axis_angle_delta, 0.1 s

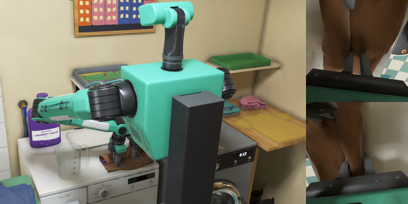R 488 -70 15, 0 13 -99, 100 0 0, 30. L 440 40 15, 9 3 -100, -100 2 -9, 16. Base. Camera -1005 691 991, 80 -47 -38, -49 -87 5

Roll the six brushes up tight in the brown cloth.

right position: 0.0 0.0 0.0; rotation: -0.21 0.07 -0.97 0.1; gripper: 2.8
left position: -0.3 0.1 -0.1; rotation: -0.74 -0.31 -0.60 0.1; gripper: 2.1
